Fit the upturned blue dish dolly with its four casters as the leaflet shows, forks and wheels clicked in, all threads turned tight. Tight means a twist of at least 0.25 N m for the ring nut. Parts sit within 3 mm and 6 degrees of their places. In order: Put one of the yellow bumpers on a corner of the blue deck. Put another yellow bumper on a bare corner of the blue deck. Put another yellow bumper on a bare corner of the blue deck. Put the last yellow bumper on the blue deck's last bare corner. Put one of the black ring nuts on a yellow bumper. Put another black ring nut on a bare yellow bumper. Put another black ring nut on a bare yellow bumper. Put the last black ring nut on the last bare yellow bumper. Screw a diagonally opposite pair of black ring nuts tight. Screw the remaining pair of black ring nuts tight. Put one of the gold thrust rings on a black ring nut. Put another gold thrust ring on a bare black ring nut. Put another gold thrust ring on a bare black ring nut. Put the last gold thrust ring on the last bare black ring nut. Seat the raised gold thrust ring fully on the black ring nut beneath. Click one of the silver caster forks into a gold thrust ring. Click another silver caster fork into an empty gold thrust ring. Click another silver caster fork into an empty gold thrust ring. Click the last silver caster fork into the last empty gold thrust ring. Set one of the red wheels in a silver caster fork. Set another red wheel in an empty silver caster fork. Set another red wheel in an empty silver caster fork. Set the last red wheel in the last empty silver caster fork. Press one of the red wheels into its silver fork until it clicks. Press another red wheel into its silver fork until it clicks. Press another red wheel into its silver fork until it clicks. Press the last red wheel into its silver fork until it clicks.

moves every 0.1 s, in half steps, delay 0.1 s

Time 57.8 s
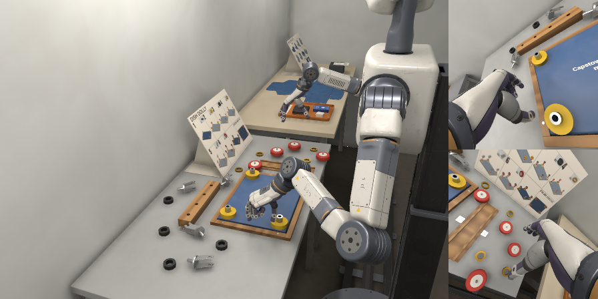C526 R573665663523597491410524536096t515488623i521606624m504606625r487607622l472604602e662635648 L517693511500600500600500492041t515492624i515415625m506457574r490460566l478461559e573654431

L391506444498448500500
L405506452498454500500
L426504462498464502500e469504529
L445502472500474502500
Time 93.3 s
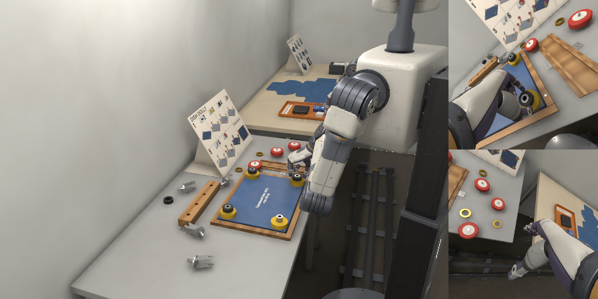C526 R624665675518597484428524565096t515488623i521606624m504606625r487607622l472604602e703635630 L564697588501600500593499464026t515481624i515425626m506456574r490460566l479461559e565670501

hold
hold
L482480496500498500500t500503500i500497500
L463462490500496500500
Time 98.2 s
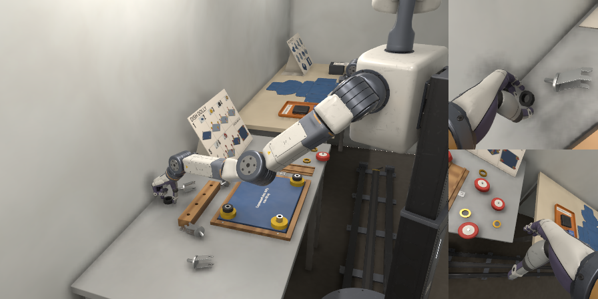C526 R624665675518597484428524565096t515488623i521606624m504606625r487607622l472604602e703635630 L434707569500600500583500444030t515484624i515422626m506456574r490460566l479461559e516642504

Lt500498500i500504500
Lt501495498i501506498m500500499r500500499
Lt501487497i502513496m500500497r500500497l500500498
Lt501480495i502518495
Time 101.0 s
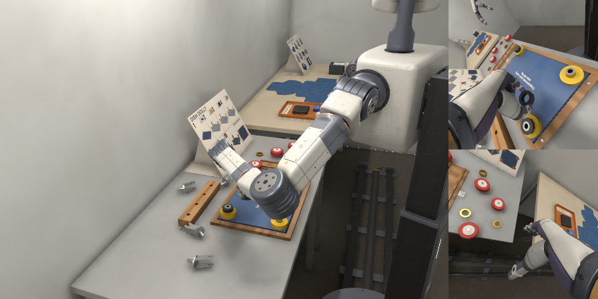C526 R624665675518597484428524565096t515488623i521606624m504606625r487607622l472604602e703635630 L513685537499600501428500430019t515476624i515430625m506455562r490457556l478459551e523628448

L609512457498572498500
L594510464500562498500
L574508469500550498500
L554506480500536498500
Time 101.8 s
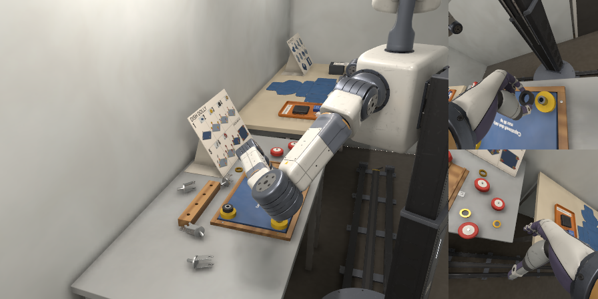C526 R624665675518597484428524565096t515488623i521606624m504606625r487607622l472604602e703635630 L538687526500600501402500481019t515476624i515430625m506455562r490457556l478459551e525628446

hold
hold
hold
L496514483
L493528467
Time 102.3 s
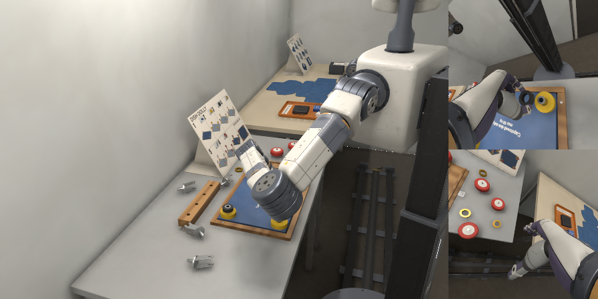C526 R624665675518597484428524565096t515488623i521606624m504606625r487607622l472604602e703635630 L538687526500600500402500481019t515476624i515430625m506455562r490457556l478459551e524628447

L492532463
L493522473
L495512485
L499504494500500502500
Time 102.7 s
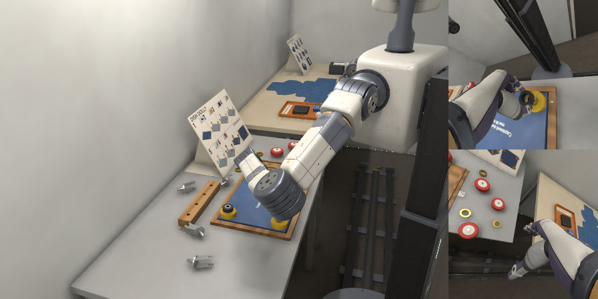C526 R624665675518597484428524565096t515488623i521606624m504606625r487607622l472604602e703635630 L537692521501600500402501481019t515476624i515430625m506455562r490457556l478459551e526625443

hold
L500500500
hold
L500502500
L500506500500500498500
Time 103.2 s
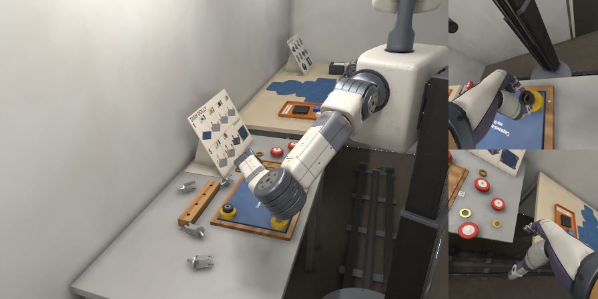C526 R624665675518597484428524565096t515488623i521606624m504606625r487607622l472604602e703635630 L537693520500600500402500481019t515476624i515430625m506455562r490457556l478459551e526625442

L500510500
L500512500
L500512500
L500512500
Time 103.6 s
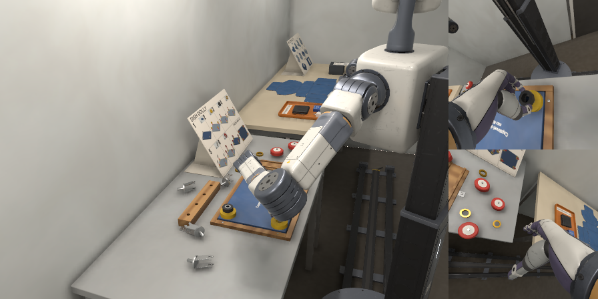C526 R624665675518597484428524565096t515488623i521606624m504606625r487607622l472604602e703635630 L537694520501600500402501481019t515476624i515430625m506455562r490457556l478459551e526626443

L500512498
L500512500
L500510500
hold
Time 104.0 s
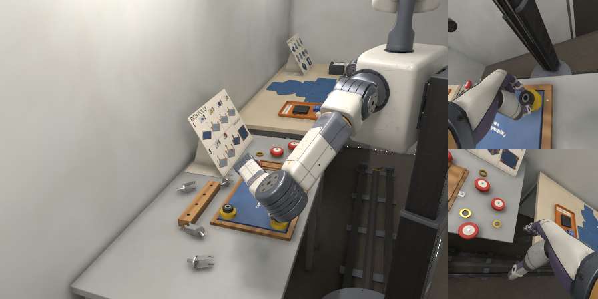C526 R624665675518597484428524565096t515488623i521606624m504606625r487607622l472604602e703635630 L537697520501600500402501481019t515476624i515430625m506455562r490457556l478459551e527627443

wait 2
Lt500491498i501509498
Lt501500500i500501500
Lt500502500i500498500
Lt500504500i500497500
hold
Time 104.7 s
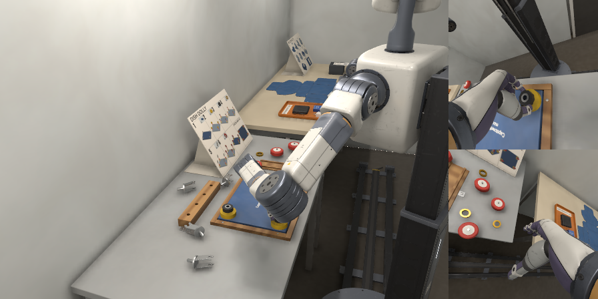C526 R624665675518597484428524565096t515488623i521606624m504606625r487607622l472604602e703635630 L537697520500600500402500481022t515478624i515428625m506455562r490457556l478459551e527627443

hold
Lm500501504r500501502l500501502
Lt500501500m500501506r500502506l500501503
Lr500501505l501503504
Lm500500506r500501503l501501505
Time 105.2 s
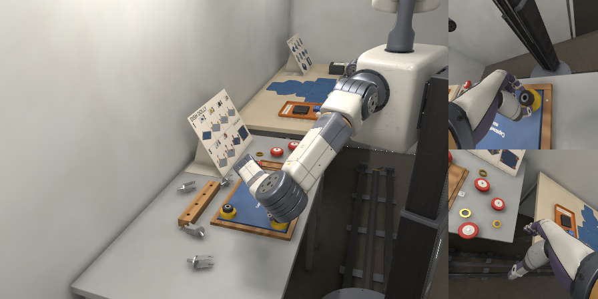C526 R624665675518597484428524565096t515488623i521606624m504606625r487607622l472604602e703635630 L537697520500600500402501481024t515480624i515426625m506456567r490459559l478460553e527627443

Lm500500506r500500502
Lr500500502l500500503
L502500502m500500503r500500502 B500500501
L502500504500502500500r500500502l500500502 B500500503
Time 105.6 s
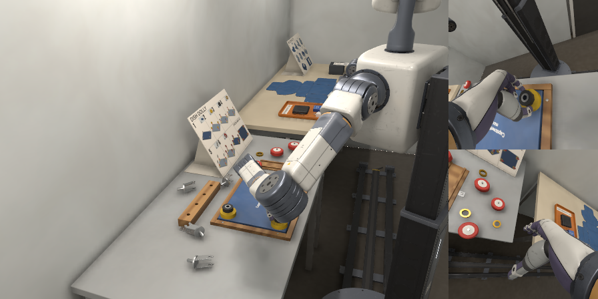C526 R624665675518597484428524565096t515488623i521606624m504606625r487607622l472604602e703635630 L537697520500600500402501481025t515481624i515426625m506456573r490459562l478461558e527627443

L499500508m500500501r500500502 B500500506
L499500512500504500500r500500502 B500500508
L498500516500504500500 B500500510
L498500520500506500500r500501501 B500500512
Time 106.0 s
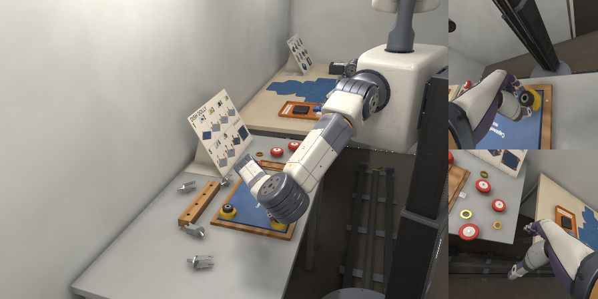C526 R622665675518597484427524564096t515488623i521606624m504606625r487607622l472604602e701635631 L537697520501600500402501481025t515481624i515426625m506456574r490459565l478461559e528629443

L500500522500506500500 B500500515
L499500524500508500500 B500500517
L499500526500508500500 B500500519
L497500528500508500500 B500500520
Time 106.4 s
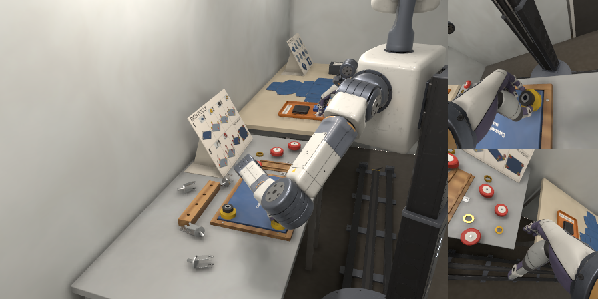C526 R616665675519597485424524561096t515488623i521606624m504606625r487607622l472604602e697635634 L537697520501600500402501481025t515481624i515426625m506456574r490460566l478461559e530633443

L499500532500510500500 B500500521
L499500532500510500500 B500500522
L498500536502510500500 B500500523
L498500534500510500500 B500500524
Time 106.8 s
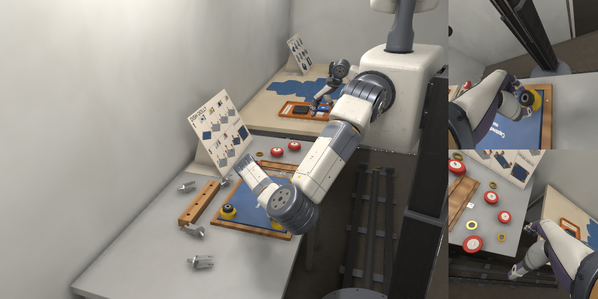C526 R607665673520597486421524556096t515488623i521606624m504606625r487607622l472604602e690635638 L537697520501600500402501481025t515481624i515426625m506456574r490460566l478461559e534637443

L500500536500512500500 B500500525
L500500536500512500500 B500500525
L498500536500512500500 B500500525
L498500536500510500500 B500500525
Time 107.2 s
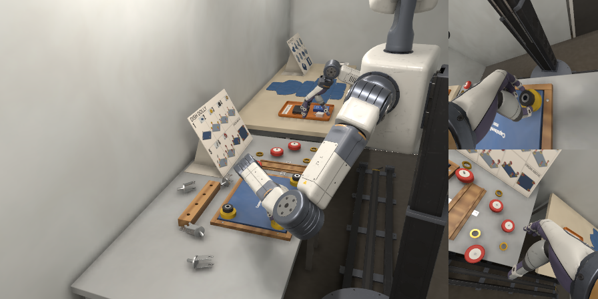C526 R596665671521597488417524550096t515488623i521606624m504606625r487607622l472604602e682635641 L537697520501600501402501481025t515481624i515426625m506456574r490460566l478461559e538642444

L498500534500510500500 B500500524
L500500534500510500500 B500500523
L499500532500510500500 B500500522
L499500532500510500500 B500500521
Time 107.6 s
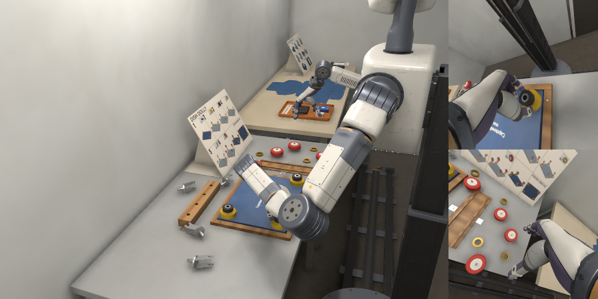C526 R585665668522597489413524543096t515488623i521606624m504606625r487607622l472604602e672635645 L537697520501600501402501481025t515481624i515426625m506456574r490460566l478461559e542646445

L499500530500508500500 B500500519
L499500526500508500500 B500500518
L500500522500506500500 B500500516
L500500520500506500500 B500500514
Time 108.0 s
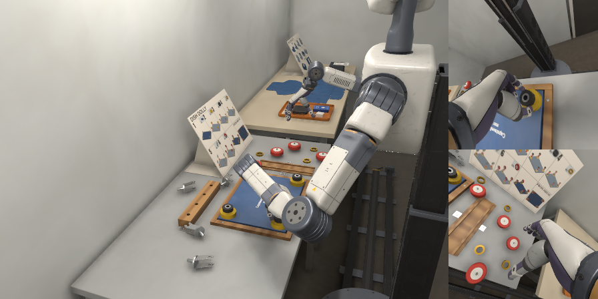C526 R577665665522597490411524538096t515488623i521606624m504606625r487607622l472604602e665635647 L537697520501600501402501481025t515481624i515426625m506456574r490460566l478461559e544647446

L500500518500506500500 B500500512
L498500516 B500500510
L499500512500504502500 B500500508
L499500508 B500500505
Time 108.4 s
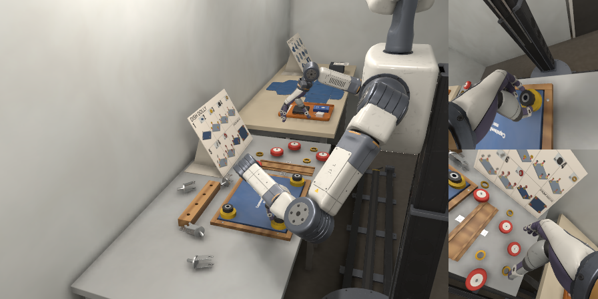C526 R573665664523597491410524536096t515488623i521606624m504606625r487607622l472604602e662635648 L537697521501600501402501481025t515481624i515426625m506456574r490460566l478461559e545648447

B500500503
hold
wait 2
Rm500499500
Ri498500500m500485500r500492501l500499501
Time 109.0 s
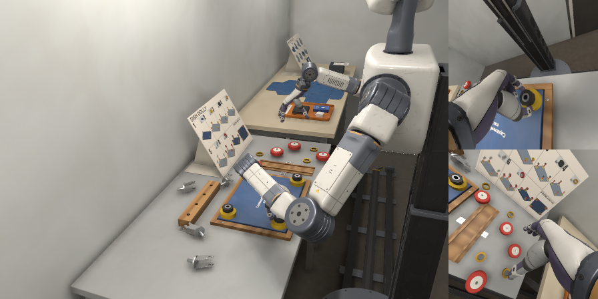C526 R571665663523597491409524535096t515488623i521606624m504606625r487607622l472604602e661635648 L537697521500600500402500481025t515481624i515426625m506456574r490460566l478461559e545648447

Ri496500500m500453485r500462496l502480507
Ri495500500m501444465r502437471l505448499
Ri496500500m502456453r502445450l507437472
Rm502481463r502471454l505457453
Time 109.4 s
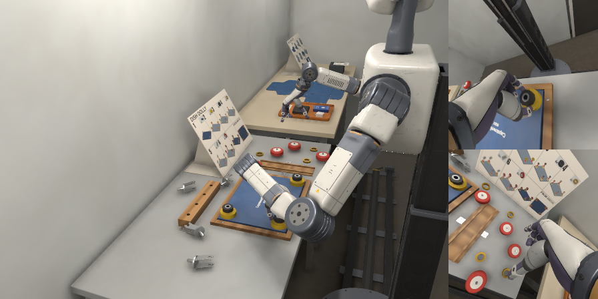C526 R571665663523597491409524535077t515488623i517605624m505554603r488555608l475568608e661635648 L537697521500600501402500481025t515481624i515426625m506456574r490460566l478461559e545648447

Rr501494474l502484460
Rm501499493l500500480
Rl501500497
R491504489500488502500t500511501i500483501r500500495l501500497 L500486498500494500500t500502500i500498500
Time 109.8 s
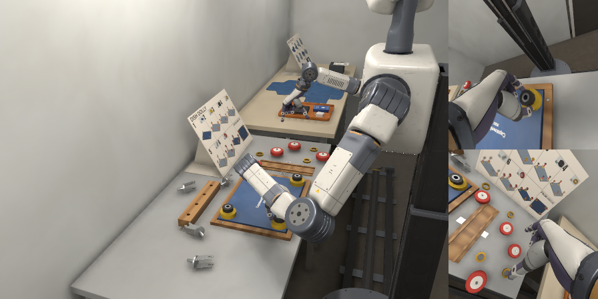C526 R571665663523597491409524535072t515488623i515605624m506544575r490540571l478539562e661635648 L537697521500600500402500481025t515481624i515426625m506456574r490460566l478461559e545648447

R477512471500470504500 L500462496500484500500
R459520451499446506500t500513501i500485501 L498450496500464500500t500502500i500498500
R444526436499430508500t500512500i500488500 L500458498500438500500
R437530425497418508500t500513500i500488500 L500472498500420498500
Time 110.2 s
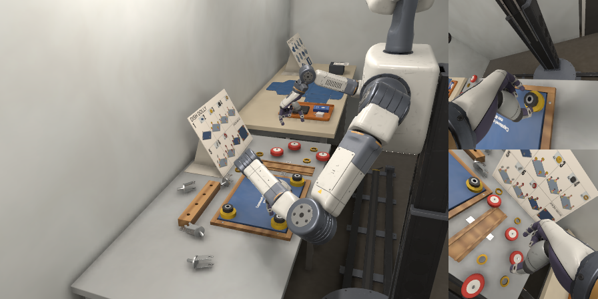C526 R566668657522598496403522513051t515500624i515588625m506544574r490540566l479539560e659635649 L537691520500600500406500467028t515483624i515424625m506456574r490460566l478461559e546647444

R436530423497416510500t500513500i500495500 L500478498500412498500
R436530423497416510500t500510500i500496500e430528493 L500480500500412500500
R435530425497416510500t501511500i501488499m500499499r500501499l500500499e423530488 L500482500500410500500
R437532425497416510500t500502500i500497500m500499500r500501500l500501500e415528483 L500486500500412500500
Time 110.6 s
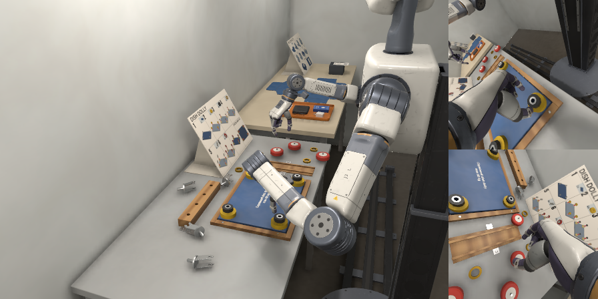C526 R554674643516599505410517459032t515515624i515579625m506544574r490540566l479539560e648639649 L537686520500600500439500421028t515483624i515423625m506456574r490460566l478461559e554646433

R437532425495414510500t500507499i500492499e408524480 L500488500500410500500e569500457
R435532425493414507500t499498500i499505500m500500501l500500501 L502490500500410500500e574510469
R435530425491414505500 L502492500500410500500e580520482
R435530427492414503500 L502496500500412500500e585530499
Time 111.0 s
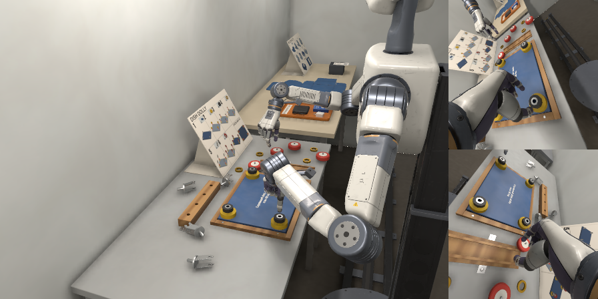C526 R539681627506599508451510413026t515518624i515575625m506543574r490541566l478539560e625644645 L537684520500600500501500400028t515483624i515423625m506456574r490460566l478461559e570646424

R435530427490414503500t500499500 L500502500500412500500
R435530429490416501500 L500508500500410500500
R435530427490416501500 L500508500500408502500e614562564
R441534433492422503500 L500510500500408502500e618564587
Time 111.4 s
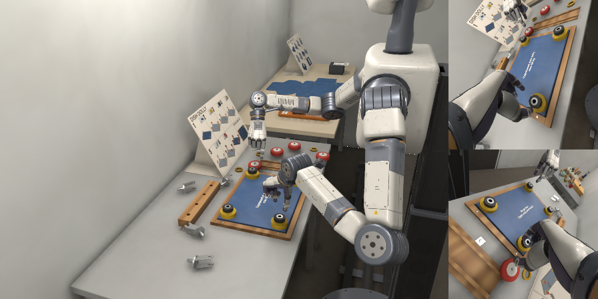C526 R528686615502600504498504400028t515517624i515576625m506543574r490541566l478539560e607644639 L537685520500600500550500413028t515483624i515423625m506456574r490460566l478461559e583652426

R448538442494432503500 L500514500498410500500e616558603
R464542460496452502500 L502518500498412500500e609546612
R482546480 L502522502498412500500e598534617
R496540496 L504526502498416500500e563522593
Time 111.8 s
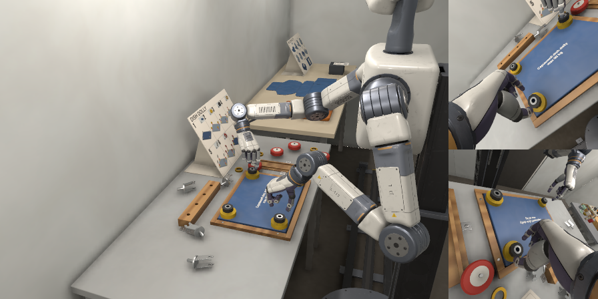C526 R519693605501600500537500407028t515517624i515576625m506543574r490541566l478539560e587640628 L537687520500600501590500456028t515483624i515423625m506456574r490460566l478461559e605663444

R502524502500500502500 L504530504498426500500e522514561
L502536504498448500500e492508521
L498546500500472500500e477502490
L498542498e476498475
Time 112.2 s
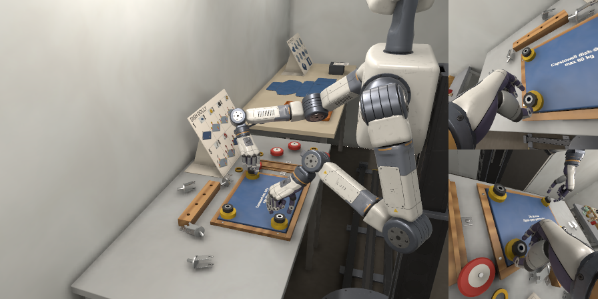C526 R519697605500600500538500408028t515517624i515576625m506543574r490541566l478539560e585640626 L537693520500600500600500498028t515483624i515423625m506456574r490460566l478461559e613666456

L500524498e484498480
hold
hold
L500500502
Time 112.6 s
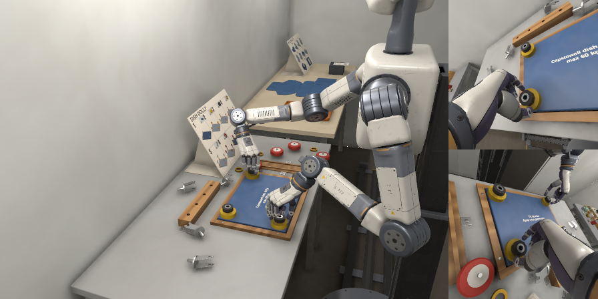C526 R519697605500600500538500408028t515517624i515576625m506543574r490541566l478539560e585640626 L537697520500600500600500500028t515483624i515423625m506456574r490460566l478461559e610666453

Rt500506500i500495500 Lt500494500i500506500
R498500500500504500500t500512500i500489500 L498500502500504500500t500488500i500512500
R498500500500516500500i500489500 L500500502500516500500
R500500500500548500500t500502499i501500500l501500499 L500500502500550500500t500497499i500503499
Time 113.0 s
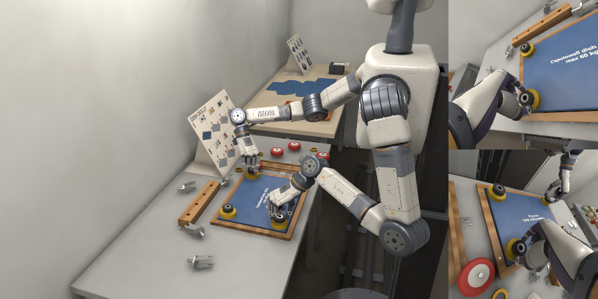C526 R519697605500600500537500407022t515521625i515572625m507543574r490541566l478539560e586640626 L537697520500600500600500498020t515478625i515429626m506456574r490460566l478461559e609666453

R500500498500584500500t501507498i501495499m500500498r500500498l501500498 L500502500500588500500t501491498i502508498m500500497r500499498l501500498
R502502498500606500500t503515496i502489497m500500497r500500497l501500497 L500502500500610500500t502485496i503515496r500500497e380434359
R502500500500614500500t504517496i501487496 L500500500500618500500t502484496m500500497l501499497
R502500500500614500500t505520496i501485497m500500497r500500497l501500497 L502500500500618498500t502482496i502516496m500500497r500500497
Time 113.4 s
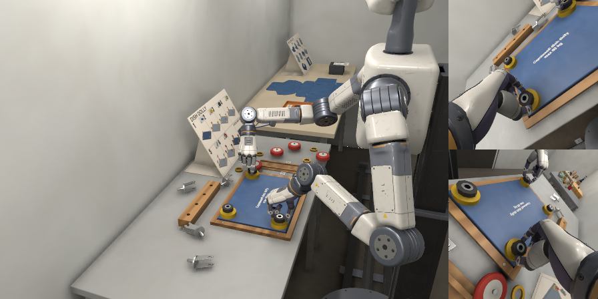C526 R519697605500600501484501401021t512521624i516570625m507543572r490541564l479539558e597647629 L537698520500600499584500445019t515477624i516430625m506456571r490460564l479461558e596660435

R502500498498614500500i501486497m500500497r500500497 L500500500500618498500m500500497r500500497l501500498
R502498498498612500500t506519496m500500497l500500498e587546477 L500498500502614498500m500500497l500500498
R502500496500610502500m500500497r500500497l500500498 L500498500502612498500t502482496m500500497r500500497l500500498e379422485
R502500496500608502500i502485496m500500497l500500498 L500500500502610498500
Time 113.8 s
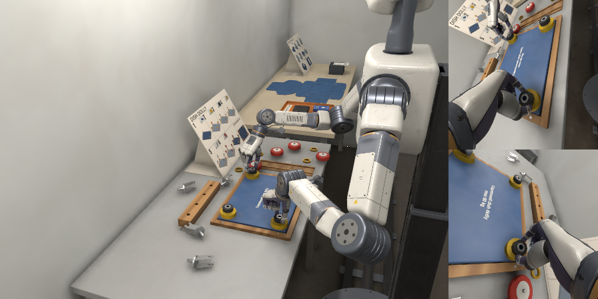C526 R519697605501600500422501438020t513522624i515570625m507543569r490540561l479539555e615655628 L537698520499600499522499402019t515477624i516430625m506456568r490460561l479460555e567641419

R503500494500608500500 L500500500500610498500m500500497r500499497l500499498
R500500496500610500500t506518496m500500497r500501497l500501498e523552396 L500500500500614498500e428504553
R500500496500614500500e506546388 L500500500500618496500t500483496m500500497r500499498l500499498
R501500494502614500500e488526422 L500498500500620496500
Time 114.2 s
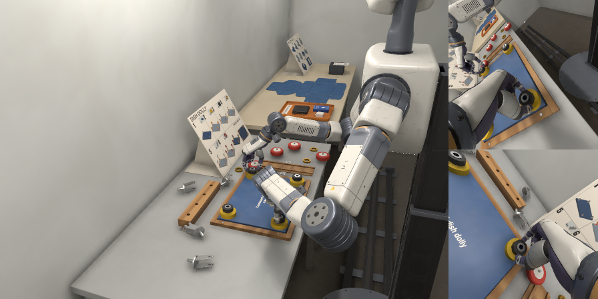C526 R519698606501600500400501503019t513523624i514570625m507544565r490541558l479540553e623664615 L537698520499600499451499413019t516477624i516430625m506456565r490459558l478459553e551635424

R499500494502614498500m500501498r500501499l500501499e465502470 L500498502500620498500
R497500494502614498500e442488500 L500500502498618500500i502517496m500499499r500499499l500499499
R496500496500614500500e426482496 L502500502498618500500
R496498496502614500500m500501499r499501499l500501499e420486461 L500498502498618498500
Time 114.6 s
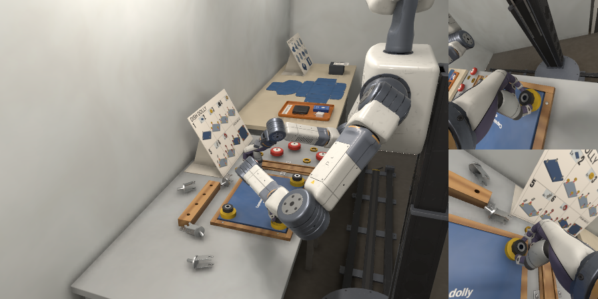C526 R520698605501600499429501570020t513523624i514571625m507544563r490542557l478541551e618666606 L537698520499600500404499471019t516476624i516429625m506456563r490458557l478458552e539638439

R496498496502614500500 L500498502498620498500e448494593
R496498496502614498500 L502498502498620500500e435464588
R496498496500610498500e412470440 L502498502498616502500e425434585
R496498498500580498500e430468475 L500498502498584500500e441438564
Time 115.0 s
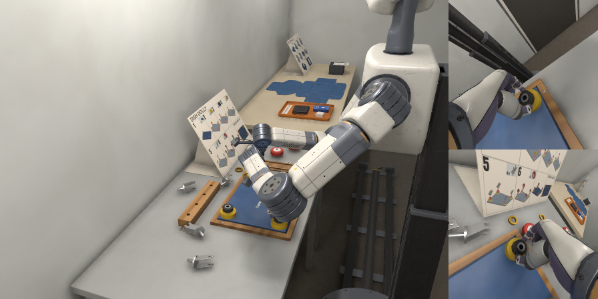C526 R520698605501600499504501600020t514523624i514571625m507545562r490542556l478542551e600663593 L537698520499600500416499554019t516477624i516430625m506455563r490458556l478458551e525632459

R496498500502540500500 L500498502498542500500
hold
L500498500
hold
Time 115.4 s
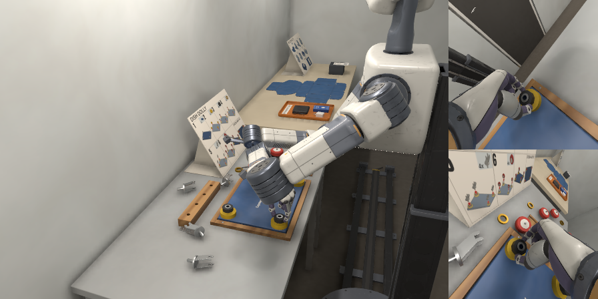C526 R520698605500600500521500598020t514523624i514571625m507545562r490542556l478542551e595660593 L537698520500600500428500569019t516477624i516430625m506455563r490458556l478458551e522628463

Rt503510498i502490498 L500498500498502500500
R494498499t500502500i500498500e493496509 L500498500500506500500
R492498501500484502500t500498500i500502500e501496530 L500498500500522500500e488486517
R492498501500444502500t500496500i500503500e530504563 L502498502500554500500e470456541
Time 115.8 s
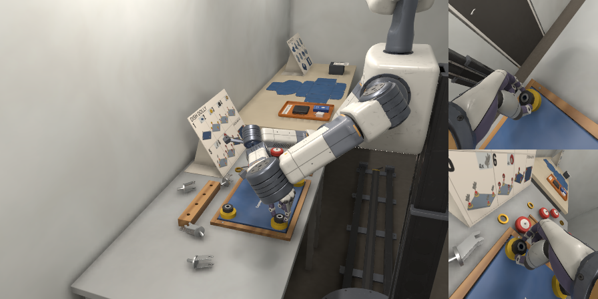C526 R519697605500600500521500598021t514523624i514573625m507545562r490542556l478542551e595660593 L537698520500600500429500571019t516477624i516430625m506455563r490458556l478458551e522628464

R494498501500406500500t501495500i500503500e559508587 L502498502500584500500e459436564
R502500500500384500500i500502500 L502498502500600500500e460428574
R504500500500380500500i500501500m500499505r500498503l500499501e580502597 L500498500500602500500e468430573
R502500500500378500500t501498500i501501500m500499506r500498506l501498505 L500498500500602500500
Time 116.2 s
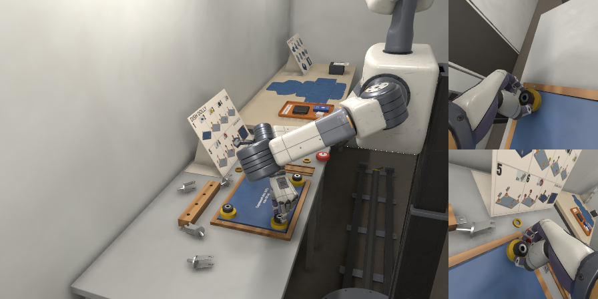C526 R518697605500600500463500593028t514518624i514576625m507545562r490542556l478542551e604661607 L537698520499600500475500597019t516476624i516429626m506455563r490458556l478458551e516619474

R500498500500380500500r501498506l501498504 L500498500498588500500
R500498500498378502500m500500506r500500503l501499506 L500498500498556500500
R500498498498380502500m500500505r500500502e537440608
R500498500498378502500m500499505r500500502l500499504
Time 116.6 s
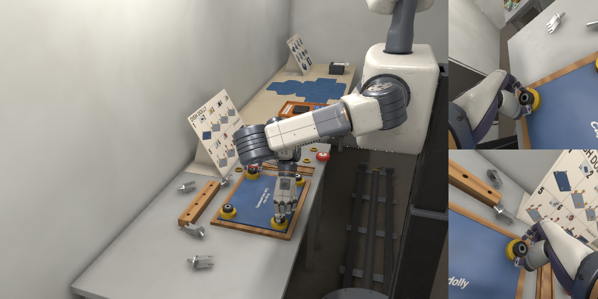C526 R519698605501600500408501540029t515517624i515577625m507544570r490540562l479540556e616657626 L537698520500600500524500597019t516477624i516429626m506455563r490458556l478458551e513612483

R500498502498382502500l500500502
R500498502498388502500r500500502
R498498502498396502500r500500502
R498498502498400500500r500500502
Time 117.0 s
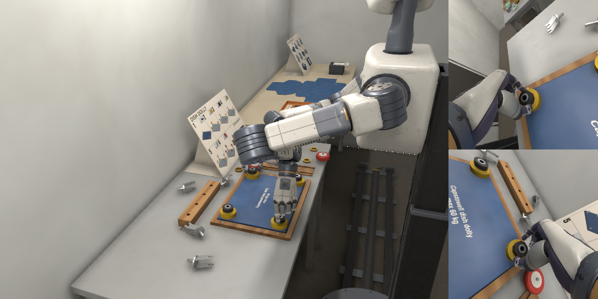C526 R519697604501600500406501466028t515517624i515577625m507543574r490540564l478539559e617644643 L537698520500600500524501597019t516476624i516429626m506455563r490458556l478458551e513611483

R498498504498400500500
R498498502498394502500
R498498500498388502500
R498498498498384502500
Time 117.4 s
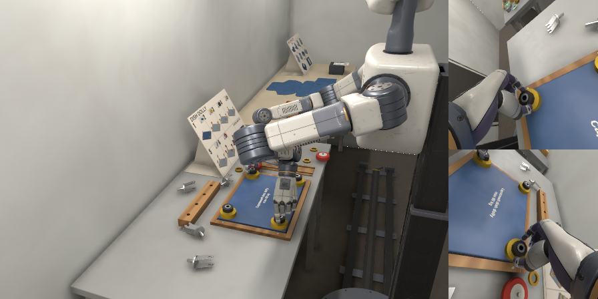C526 R519698605500600500447501415028t515517624i515577625m507543574r490540566l478540559e608636646 L537698520500600500524501597019t516476624i516429626m506455563r490458556l478458551e513611483

R498498498500380500500
R500500498500380500500
R500498500500380500500
R500500500500380500500e397458427
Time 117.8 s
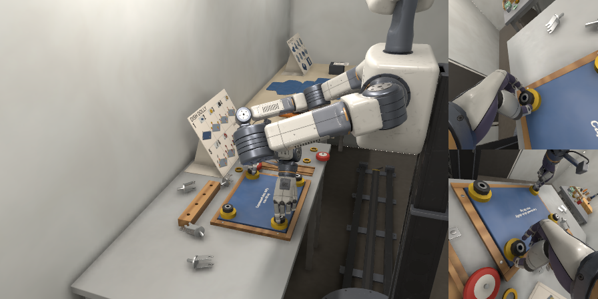C526 R519698605500600500522500402028t515517624i515577625m507543574r490540566l478540559e590633638 L537698520500600500524501597019t516476624i516429626m506455563r490458556l478458551e513611483

R500498500502380500500
R500498502502380500500
R500500502502380500500
R500500502502380500500
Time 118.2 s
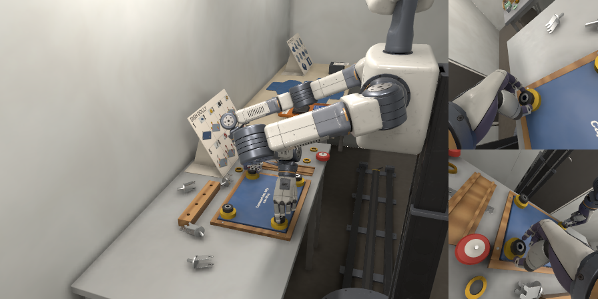C526 R519697605499600499585500447028t515517624i515577625m507543574r490540566l478540559e573626624 L537698520500600500524501597019t516476624i516429626m506455563r490458556l478458551e513611483

R500500502504382500500e472480465
R500500500504404500500
R500500500502444498500
hold
